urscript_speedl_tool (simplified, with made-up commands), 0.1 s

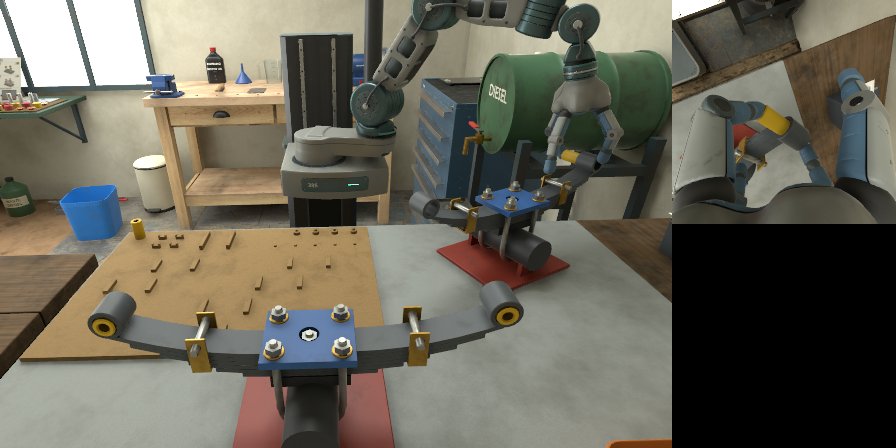R 525 291 861, 21 97 -11, 42 -19 -88, 70, tips 0 -44 156, 98 0 156, 0 45 157, -98 0 156. Base. Camera 487, -1 46 89, 100 2 0

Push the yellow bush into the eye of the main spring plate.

speedl(in_tool([0.000, 0.009, -0.001, 0.00, 0.00, 0.00]), a=5)
rq_move(168)
set_thumb([0.000, 0.000, 0.000])
set_index([0.000, 0.000, 0.000])
set_middle([0.000, 0.000, 0.000])
set_ring([0.000, 0.000, 0.000])
set_base([0.000, 0.000, 0.00])
